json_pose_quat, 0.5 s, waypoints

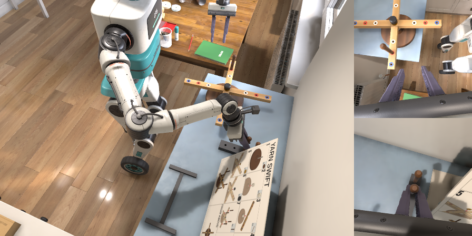R 608 -335 912, 47 0 -88, 0 -100 0, 13. L 411 174 1014, 5 -36 -93, -99 -12 -1, 48. Base. Camera 437 -902 1810, -12 57 -81, 98 22 1
{"right": {"position": [0.608, -0.335, 0.912], "rotation": [0.002, -0.970, 0.000, -0.243], "gripper": 0.013}, "left": {"position": [0.411, 0.174, 1.014], "rotation": [0.120, 0.735, -0.653, 0.139], "gripper": 0.048}, "base": [0.000, 0.000, 0.000]}

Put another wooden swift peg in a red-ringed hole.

{"right": {"position": [0.597, -0.286, 0.952], "rotation": [0.012, -0.969, -0.056, -0.242], "gripper": 0.000}, "left": {"position": [0.411, 0.175, 1.014]}}
